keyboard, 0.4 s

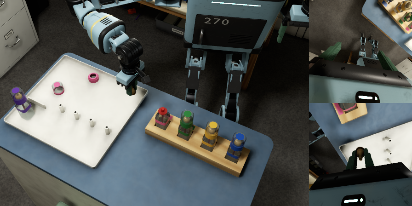R -83 1074 851, -1 100 0, -56 -1 -83, 21. L 478 822 862, 0 100 0, -99 0 12, 110. Base. Camera 2019, 0 81 59, 100 0 0

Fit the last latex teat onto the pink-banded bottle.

R> d82 r3 s48 q9 x1
